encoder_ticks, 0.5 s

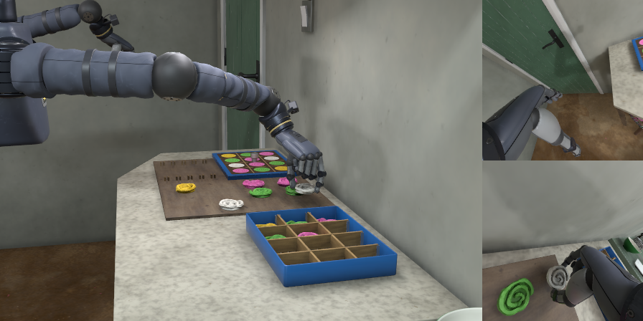R joints 89 26 -106 63 59 -78 100, 702 -267 52, 0 0 -100, 59 -81 0, 31, tips 15 14 125, 15 78 125, 6 43 64, -10 41 57, -22 41 52. L joints 67 107 -47 126 80 -80 51, 380 480 265, 0 0 -100, -88 -48 0, 96, tips 15 12 123, 21 -106 124, 4 -106 125, -13 -107 122, -28 -104 102. Torso joints 639. Base. Camera 148 -1454 436, 31 92 -24, 95 -32 0
3059,2344,837,2766,2716,1164,3184,31,15,14,125,15,78,125,6,43,64,-10,41,57,-22,41,52,2814,3268,1514,3480,2954,1143,2631,96,15,12,123,21,-106,124,4,-106,125,-13,-107,122,-28,-104,102,639,0,0,2048

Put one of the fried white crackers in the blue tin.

3108,2487,843,2838,2720,1174,3183,17,15,27,123,16,66,123,6,44,63,-11,42,56,-22,42,51,2814,3270,1511,3480,2954,1146,2630,96,15,12,123,21,-106,124,4,-106,125,-13,-107,122,-28,-104,102,640,0,0,2048
